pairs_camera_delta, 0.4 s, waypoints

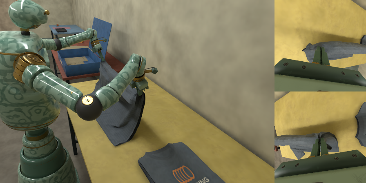R 12 4 983, 7 60 79, 51 66 -55, 5. L -268 -248 1461, 38 89 25, 35 12 -93, 2. Base. Camera 726, 4 -89 -45

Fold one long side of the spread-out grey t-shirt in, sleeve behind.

R: position x=+0 y=+0 z=+0 rotation rx=-0.1 ry=-0.1 rz=+0.0 grip=+2 | L: position x=+0 y=+1 z=+1 rotation rx=+0.0 ry=+0.0 rz=+0.0 grip=-2 | base forward=+0 left=+0 turn_left=+0.0
